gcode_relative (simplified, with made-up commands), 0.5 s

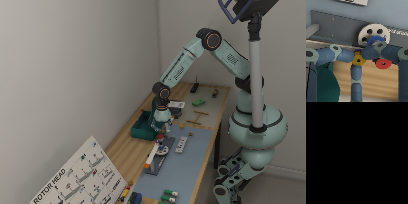R 376 333 122, -1 0 -100, 33 94 0, 15, tips 0 -14 132, 17 6 132, -14 7 132. Base. Camera -67 1576 1040, 32 -81 -48, -94 -34 -6

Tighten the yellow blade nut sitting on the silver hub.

G91 G1 X0.0 Y0.4 Z-0.1 A-0.3 B0.1 C-64.0 S0.7
M100 (middle) -1.5 0.5 0.7
